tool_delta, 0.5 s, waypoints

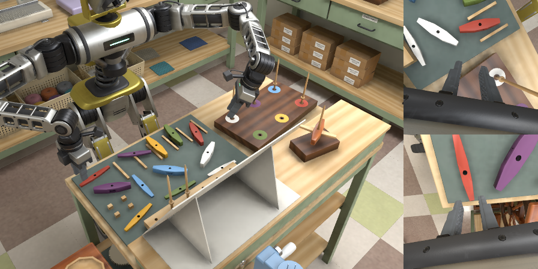R -377 902 824, 0 100 0, 74 0 -67, 27. L 102 824 1041, -42 91 2, 4 0 100, 30. Base. Camera 964, 0 67 74, 100 0 0

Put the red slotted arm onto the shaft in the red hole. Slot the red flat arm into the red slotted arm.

R500500500500500500500 L538481541473500560500 B500500500
